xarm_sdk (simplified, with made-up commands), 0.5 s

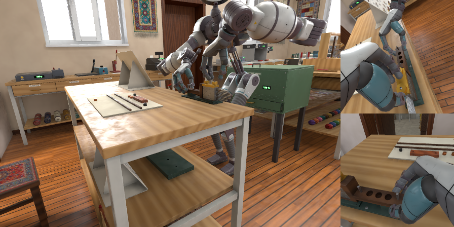R 595 372 863, -7 57 -82, 99 11 -1, 26, tips 22 35 153, 30 80 154, 6 81 154. L 571 574 943, -5 0 -100, -27 96 1, 32, tips 22 -32 153, 33 -85 155, 9 -85 154. Camera 1109 1272 1034, -39 -88 -29, -91 42 -4
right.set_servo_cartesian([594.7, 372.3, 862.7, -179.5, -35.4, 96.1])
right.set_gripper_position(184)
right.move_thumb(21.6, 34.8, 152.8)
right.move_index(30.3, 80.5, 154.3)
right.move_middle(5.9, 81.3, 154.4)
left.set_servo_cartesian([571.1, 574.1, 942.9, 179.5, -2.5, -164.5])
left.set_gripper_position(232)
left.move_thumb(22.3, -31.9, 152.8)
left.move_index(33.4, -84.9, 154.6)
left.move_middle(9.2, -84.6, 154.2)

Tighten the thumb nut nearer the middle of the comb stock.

right.set_servo_cartesian([594.4, 372.4, 863.0, -179.5, -35.3, 96.3])
right.set_gripper_position(77)
right.move_thumb(24.8, 67.1, 141.7)
right.move_index(29.0, 58.9, 147.3)
right.move_middle(6.3, 70.2, 150.4)
left.set_servo_cartesian([572.3, 560.0, 950.8, 179.8, -2.3, -137.2])
left.set_gripper_position(230)
left.move_thumb(22.7, -31.2, 152.8)
left.move_index(33.4, -85.0, 154.6)
left.move_middle(8.8, -84.4, 153.7)
